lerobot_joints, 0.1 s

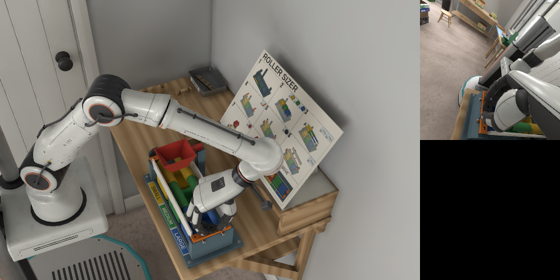R joints 31 32 81 -55 128 120, 454 -303 120, 1 1 -100, -96 28 0, 27, tips 22 43 177, 34 92 178, 8 90 177, -14 61 80, -31 59 72. Torso joints 454. Base. Camera 135 -996 1232, 28 65 -71, 92 -39 2
{"j1.pos": 31.5, "j2.pos": 32.5, "j3.pos": 80.8, "j4.pos": -54.8, "j5.pos": 128.3, "j6.pos": 119.6, "grip.pos": 20, "thumb_x.pos": 21.6, "thumb_y.pos": 42.6, "thumb_z.pos": 176.5, "index_x.pos": 33.7, "index_y.pos": 92.1, "index_z.pos": 178.1, "middle_x.pos": 8.3, "middle_y.pos": 89.9, "middle_z.pos": 177.4, "ring_x.pos": -14.2, "ring_y.pos": 61.4, "ring_z.pos": 79.6, "little_x.pos": -31.2, "little_y.pos": 59.2, "little_z.pos": 72.3, "t1.pos": 453.7, "forward.pos": 0.0, "left.pos": 0.0, "turn_left.pos": 0.0}

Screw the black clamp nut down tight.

{"j1.pos": 26.1, "j2.pos": 26.8, "j3.pos": 89.7, "j4.pos": -60.2, "j5.pos": 115.9, "j6.pos": 108.5, "grip.pos": 26, "thumb_x.pos": 21.6, "thumb_y.pos": 38.3, "thumb_z.pos": 176.6, "index_x.pos": 33.7, "index_y.pos": 95.3, "index_z.pos": 178.1, "middle_x.pos": 8.2, "middle_y.pos": 94.8, "middle_z.pos": 177.5, "ring_x.pos": -14.2, "ring_y.pos": 60.8, "ring_z.pos": 85.2, "little_x.pos": -30.8, "little_y.pos": 57.1, "little_z.pos": 77.0, "t1.pos": 453.7, "forward.pos": 0.0, "left.pos": 0.0, "turn_left.pos": 0.0}
